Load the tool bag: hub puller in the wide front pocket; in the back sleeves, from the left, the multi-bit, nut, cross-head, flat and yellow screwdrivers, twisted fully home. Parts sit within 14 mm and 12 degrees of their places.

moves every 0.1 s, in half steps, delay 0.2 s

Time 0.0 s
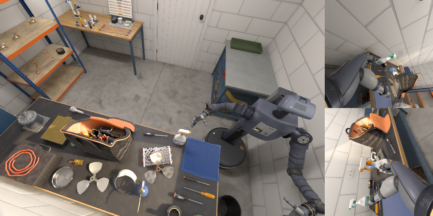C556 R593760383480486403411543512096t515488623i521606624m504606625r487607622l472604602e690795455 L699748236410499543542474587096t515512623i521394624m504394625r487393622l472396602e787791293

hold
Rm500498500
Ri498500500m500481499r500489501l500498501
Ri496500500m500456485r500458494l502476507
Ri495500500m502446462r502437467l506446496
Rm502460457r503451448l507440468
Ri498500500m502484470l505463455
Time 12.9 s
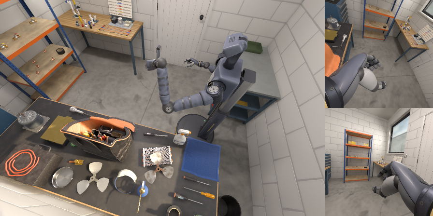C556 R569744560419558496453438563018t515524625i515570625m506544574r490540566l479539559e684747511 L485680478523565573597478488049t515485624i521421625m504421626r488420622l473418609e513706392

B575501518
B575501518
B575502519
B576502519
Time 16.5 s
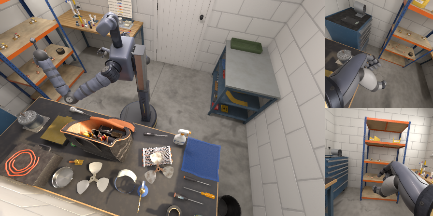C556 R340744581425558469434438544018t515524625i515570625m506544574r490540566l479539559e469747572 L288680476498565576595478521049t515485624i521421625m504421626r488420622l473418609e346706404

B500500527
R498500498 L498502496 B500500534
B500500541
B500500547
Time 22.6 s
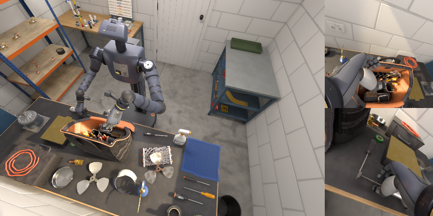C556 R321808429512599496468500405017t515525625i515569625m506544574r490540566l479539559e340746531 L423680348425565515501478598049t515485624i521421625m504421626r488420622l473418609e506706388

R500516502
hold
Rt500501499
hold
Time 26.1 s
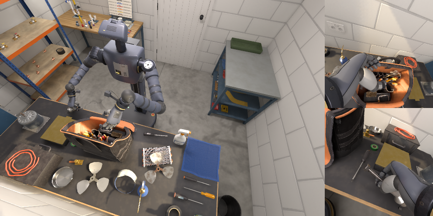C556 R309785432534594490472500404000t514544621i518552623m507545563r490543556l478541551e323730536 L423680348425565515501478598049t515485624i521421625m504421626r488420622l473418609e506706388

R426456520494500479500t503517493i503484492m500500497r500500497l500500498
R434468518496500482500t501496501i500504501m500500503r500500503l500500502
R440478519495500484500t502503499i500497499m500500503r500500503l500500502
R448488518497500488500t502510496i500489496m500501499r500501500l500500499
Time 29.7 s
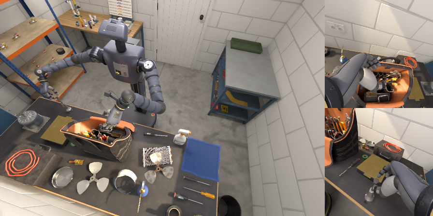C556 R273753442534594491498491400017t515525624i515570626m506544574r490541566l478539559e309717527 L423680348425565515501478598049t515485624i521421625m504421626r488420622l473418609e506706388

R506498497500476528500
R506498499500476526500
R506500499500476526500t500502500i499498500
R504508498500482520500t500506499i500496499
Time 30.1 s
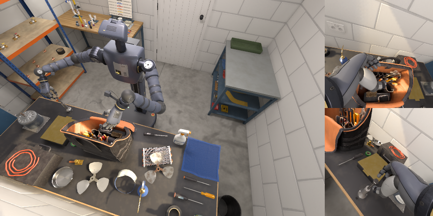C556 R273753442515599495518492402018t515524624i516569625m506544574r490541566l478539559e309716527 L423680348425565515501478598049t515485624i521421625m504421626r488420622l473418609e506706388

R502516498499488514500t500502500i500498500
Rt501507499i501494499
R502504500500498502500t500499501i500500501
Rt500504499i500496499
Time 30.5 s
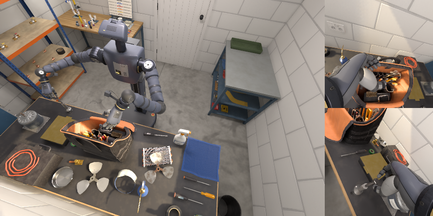C556 R274756442502600496530495405013t515528624i516567625m506544574r490541566l478539559e309716528 L423680348425565515501478598049t515485624i521421625m504421626r488420622l473418609e506706388

Rt499500501i499500501
Rt500503500i500497500
Rt500502501
Rt500504500i500495500
Rt500501500i499500500
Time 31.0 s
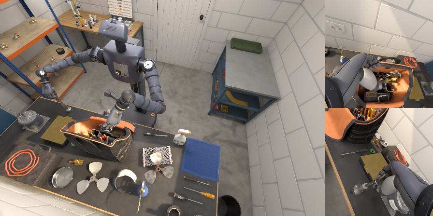C556 R274756442501600496531496405007t515531625i516564625m506544574r490541566l478539559e309716528 L423680348425565515501478598049t515485624i521421625m504421626r488420622l473418609e506706388

Rt501509497i501491497m500500499r500500499l501500499
Rt502519493i503482493m500500497r500500497l501500497
Rt502524490i504476490
Rm500500497r499500497l501500497
Rt502523491m500500497r499500497
Rm500500497l500500498
Rm500500497r500500497l500500498
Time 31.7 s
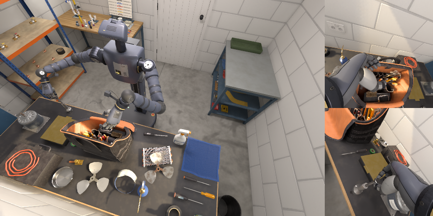C556 R274756442501600496531496405004t515534624i515562625m506544570r490540562l479539556e309716528 L423680348425565515501478598049t515485624i521421625m504421626r488420622l473418609e506706388

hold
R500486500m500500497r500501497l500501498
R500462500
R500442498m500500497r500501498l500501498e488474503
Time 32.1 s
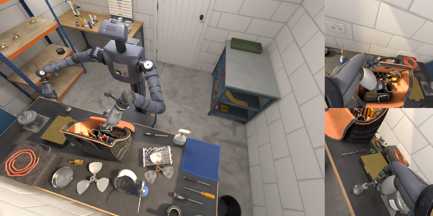C556 R274756442501600496531496405004t515534624i515562625m506544567r490540559l479539554e309716528 L423680348425565515501478598049t515485624i521421625m504421626r488420622l473418609e506706388

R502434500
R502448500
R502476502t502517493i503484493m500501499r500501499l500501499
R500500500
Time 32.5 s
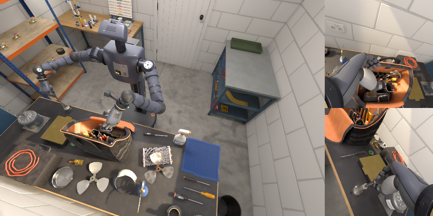C556 R274744441501600495531495405000t515543621i517552622m506544564r490541557l478541551e307711528 L423680348425565515501478598049t515485624i521421625m504421626r488420622l473418609e506706388

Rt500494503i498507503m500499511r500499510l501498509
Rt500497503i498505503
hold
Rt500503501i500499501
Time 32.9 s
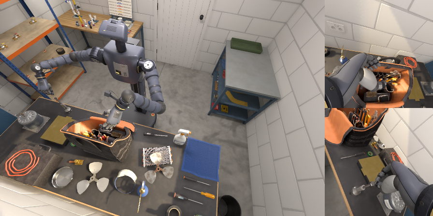C556 R274743441501600496531496405000t515541623i517555624m506543569r490540562l479539556e307711528 L423680348425565515501478598049t515485624i521421625m504421626r488420622l473418609e506706388

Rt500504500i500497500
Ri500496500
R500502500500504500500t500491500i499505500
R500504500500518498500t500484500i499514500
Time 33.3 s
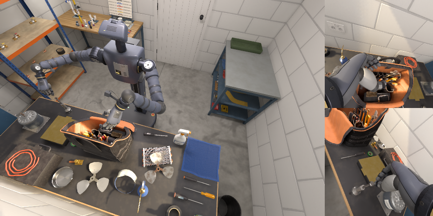C556 R274743441501600496531496405000t515542624i516556625m506543574r490540566l479539560e307711528 L423680348425565515501478598049t515485624i521421625m504421626r488420622l473418609e506706388

R500506500498532496500t500483500i499514500
R500506502497540494500
R500508500497544494500
R498508500499546494500
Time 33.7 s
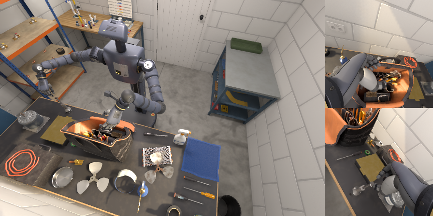C556 R274744441503600495514494401014t515527625i515568626m506543574r490540566l479539560e310715531 L423680348425565515501478598049t515485624i521421625m504421626r488420622l473418609e506706388

R498508500499548494500
R498508500499548494500
R500508500497546492500
R500508500497546492500e515510513
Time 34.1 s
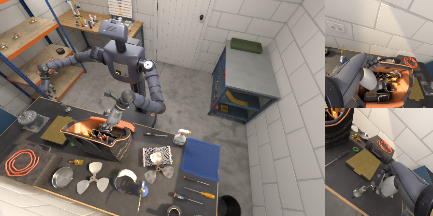C556 R273746441505600492479493403018t515524624i515570626m506543574r490540566l479539560e315720534 L423680348425565515501478598049t515485624i521421625m504421626r488420622l473418609e506706388

R500510500499546494500
R500510500499546494500
R498508498499546494500
R498508498499544494500
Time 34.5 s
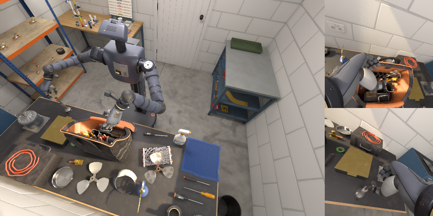C556 R273748441507599488446494416018t515524624i515570626m506543574r490540566l479539560e318722536 L423680348425565515501478598049t515485624i521421625m504421626r488420622l473418609e506706388

R500510500499538494500t500502500i500499500
R502520500498524496500
R500526500
R500530500500502500500
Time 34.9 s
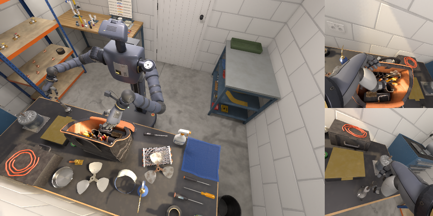C556 R273750441508598484423496436017t515524624i515569626m506543574r490540566l479539560e320726535 L423680348425565515501478598049t515485624i521421625m504421626r488420622l473418609e506706388

R500526500t500505500i500494500
R500514500
Rt500505500i500494500
Rt500504500i501494500
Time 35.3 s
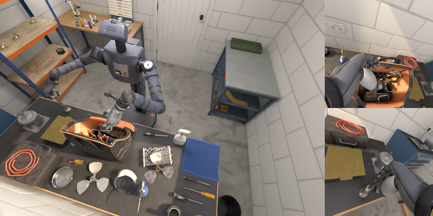C556 R273756441508598484422496438012t515528624i515566626m506543574r490540566l479539560e321728535 L423680348425565515501478598049t515485624i521421625m504421626r488420622l473418609e506706388

Rt500504500i501494500
Rt500503499i500496499
Rt501515495i502484494m500500498r500500498l500500498
Rt503526489i505474488m500500497r500500497l500500497
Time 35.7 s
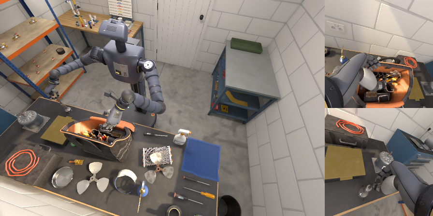C556 R273756441508598484422496437007t515531625i516562626m506543574r490540566l479539560e321728535 L423680348425565515501478598049t515485624i521421625m504421626r488420622l473418609e506706388

Rt504532486i506470485m500500497r500500497l501500497
Rt504531486m500500497r500500497l501501497
Rt504531486i506469484m500500497r500500497
Rm500500497r500500497l500500498
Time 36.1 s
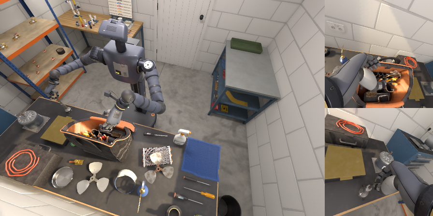C556 R273756441508598484422496437004t515533624i516560625m506544571r490540563l479539556e321728535 L423680348425565515501478598049t515485624i521421625m504421626r488420622l473418609e506706388

Rm500500497r500500497l500500498
R500496500
R502490500m500500497r500501497l500501498
R500478500
R500462500m500500497l500501498
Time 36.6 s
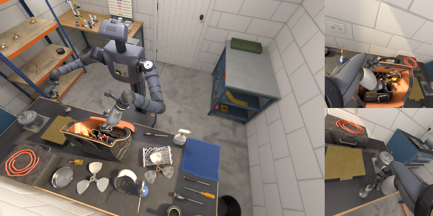C556 R273756441508598484422496438004t515533624i516560626m506544567r490540559l479540554e321727535 L423680348425565515501478598049t515485624i521421625m504421626r488420622l473418609e506706388

R502446500r499501498
R502444500
R502452500m500501498r499501499l500501499
R500474500
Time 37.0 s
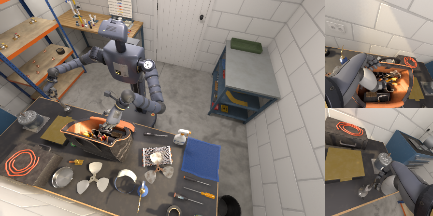C556 R273748441508598484422496438004t515533624i516560626m506544564r490542557l479541551e318725535 L423680348425565515501478598049t515485624i521421625m504421626r488420622l473418609e506706388

R500490500
hold
hold
R502492500
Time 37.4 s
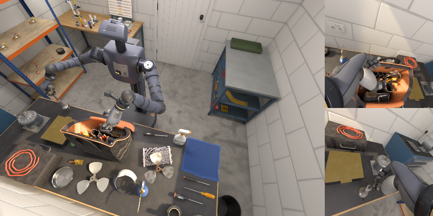C556 R273744441508598484422496437005t515533624i516560626m506545562r490542556l478542551e317724534 L423680348425565515501478598049t515485624i521421625m504421626r488420622l473418609e506706388

R502486500
R504478496498498498500
R511470493496494496500
R519462486493490493500
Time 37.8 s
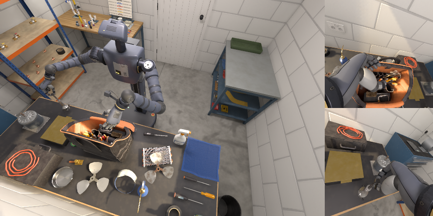C556 R273742441508598484422496437005t515533624i516560626m506545562r490542556l478542551e317723534 L423680348425565515501478598049t515485624i521421625m504421626r488420622l473418609e506706388

R528458478489486491500e491490493
R539456469485480485500
R549458462484474481500
R562460453482468476500
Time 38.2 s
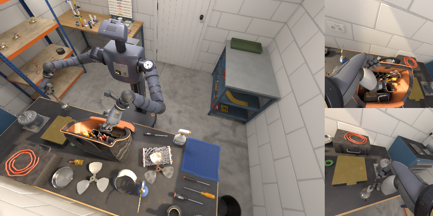C556 R278735437516596479428496431005t515533624i516560626m506545562r490542556l478542551e315721532 L423680348425565515501478598049t515485624i521421625m504421626r488420622l473418609e506706388

R571462446482462472500
R579464443483458470500
R585464443483456468500t506531486r500501500
R587460445486458471500
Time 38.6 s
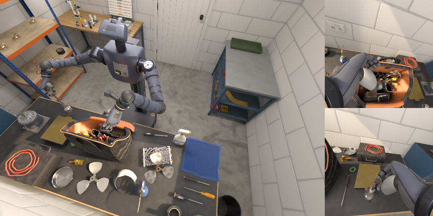C556 R293726426539588474448498415005t514533624i516560626m506545562r490542556l478542551e310720525 L423680348425565515501478598049t515485624i521421625m504421626r488420622l473418609e506706388

R587452449490458475500
R586440455494460481500
R584432461495462488500
R581430467497466494500
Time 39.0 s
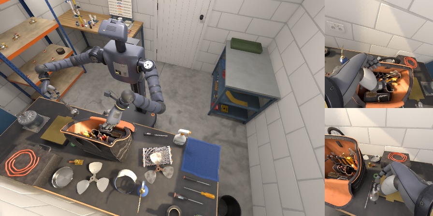C556 R313717414562576484477498403005t515533624i516560626m506545562r490543556l478542551e304714515 L423680348425565515501478598049t515485624i521421625m504421626r488420622l473418609e506706388

R575432470498470500500
R579434467497472508500e495502399
R588434461497470516500e505512376
R596442454494470522500
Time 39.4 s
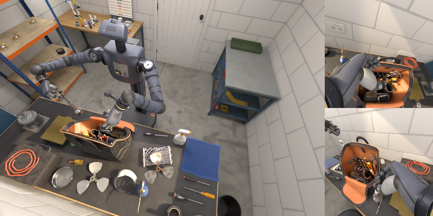C556 R330703408566575499502497400005t515533624i516560626m506545562r490543556l478542551e300708498 L423680348425565515501478598049t515485624i521421625m504421626r488420622l473418609e506706388

R597452446494472526500
R598468440491474529500
R594484434489476531500
R584500429487480529500
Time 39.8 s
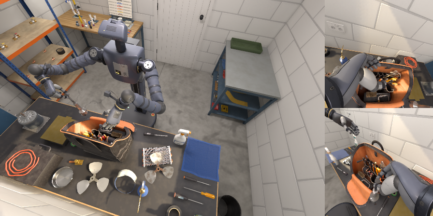C556 R350692397551586510525496403005t515533624i516560626m506545562r490543556l478542551e304705469 L423680347425565515501478598049t515485624i521421625m504421626r488420622l473418609e506706388

R573512426488484527500
R557520427488486523500
R544524432490488519500
R529524440493492515500
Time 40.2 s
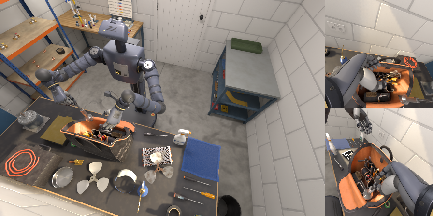C556 R367694381529595509540496409005t516533624i516560626m506545562r490543556l478542551e314702449 L423680347425565515501478598049t515485624i521421625m504421626r488420622l473418609e506706388

R518522449493496509500
R509516463494498505500
R502512474
R499504484498500502500
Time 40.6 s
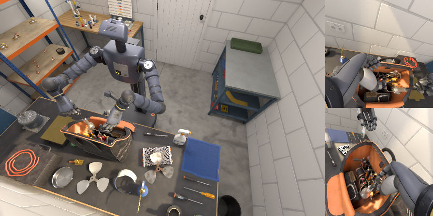C556 R373700368519598506546496411005t516533624i516560625m506545562r490543556l478542551e320701442 L423680347425565515501478598049t515485624i521421625m504421626r488420622l473418609e506706388

R497500494
hold
R500498500
hold
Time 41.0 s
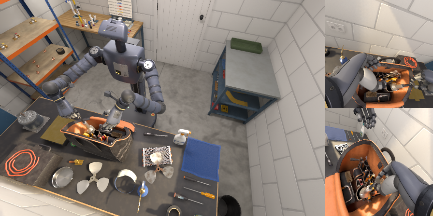C556 R373702365518598505546496412005t517533624i516560625m506545562r490543556l478542551e321701441 L423680347425565515501478598049t515485624i521421625m504421626r488420622l473418609e506706388

hold
R500496502
hold
hold
R502494504
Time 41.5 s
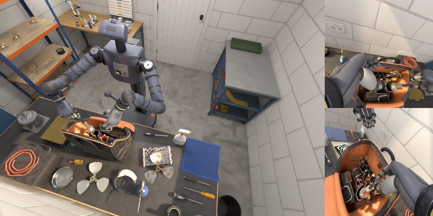C556 R373702365518598505546496411005t517533624i516560625m506545562r490543556l478542551e321701441 L423680348425565515501478598049t515485624i521421625m504421626r488420622l473418609e506706388

hold
hold
R500500502
R498516500
R498536496
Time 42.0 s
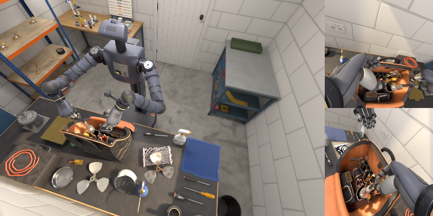C556 R373702365518598505546496411005t517533624i516560625m506545562r490543556l478542551e321702441 L423680348425565515501478598049t515485624i521421625m504421626r488420622l473418609e506706388

R499540490
R497534486
R494524481500498502500
R490524477
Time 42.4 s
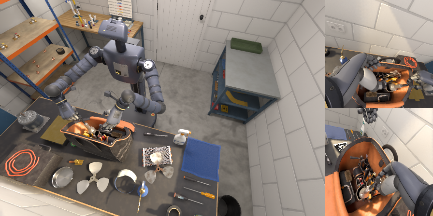C556 R373708364518598504546495412004t518533624i516560625m506545562r490543556l478542551e321705442 L423680348425565515501478598049t515485624i521421625m504421626r488420622l473418609e506706388

R486524473t498530487
R486524473
R487524483t495528488
hold
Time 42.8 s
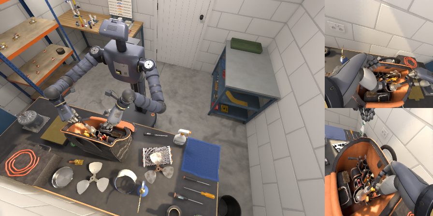C556 R372708359518598503547494412003t523535623i516560625m506545562r490543556l478542551e323704439 L424680348425564515501478598049t515485624i521421625m504421626r488420622l473418609e506706388

R494524499t496528487
hold
hold
hold
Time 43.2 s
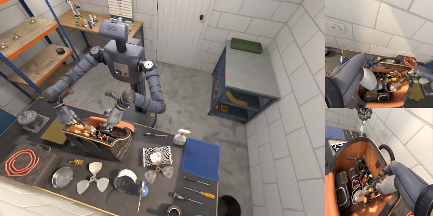C556 R371708358518598503547494412002t523536623i516561626m506545562r490543556l478542551e323704439 L424680348425564515501478598049t515485624i521421625m504421626r488420622l473418609e506706388

hold
Rt496526489
hold
hold
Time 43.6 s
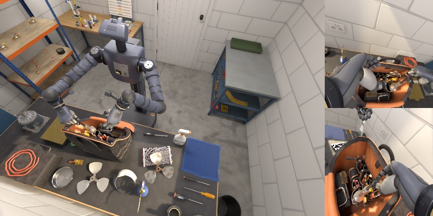C556 R371709358518598503547494412002t523537623i516562626m506545562r490543556l478542551e323704439 L424680348425564515501478598049t515485624i521421625m504421626r488420622l473418609e506706388

hold
hold
R496516502
R499508506
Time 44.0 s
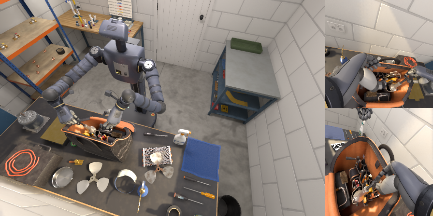C556 R371709358518598503547494412002t523536623i516562626m506545562r490543556l478542551e323704439 L424680348425564515501478598049t515485624i521421625m504421626r488420622l473418609e506706388

R501502508
R501498508
R505494512
R509492517
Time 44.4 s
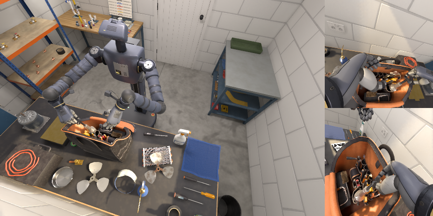C556 R372708359517598504547495412003t523536623i516561626m506545562r490543556l478542551e323704439 L423680348425565515501478598049t515485624i521421625m504421626r488420622l473418609e506706388

R509490517t497529487
R509488517
R509488517
R509490517
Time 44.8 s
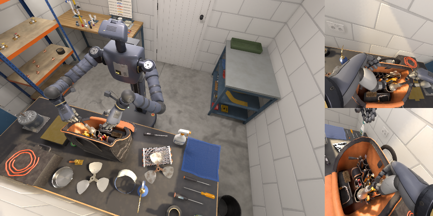C556 R373707362517598504547496412004t520534624i516561626m506545562r490543556l478542551e322704440 L423680348425565515501478598049t515485624i521421625m504421626r488420622l473418609e506706388

hold
R502496504t501530486i506468485
hold
hold
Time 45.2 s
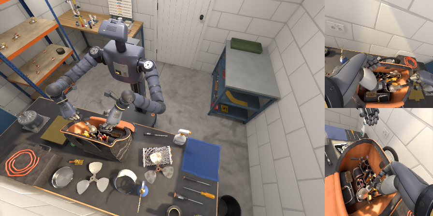C556 R375706365517598504547496412004t520534624i516561626m506545562r490543556l478542551e322704441 L423680348425565515501478598049t515485624i521421625m504421626r488420622l473418609e506706388

hold
R500496502500502500500
hold
R500498500500504500500
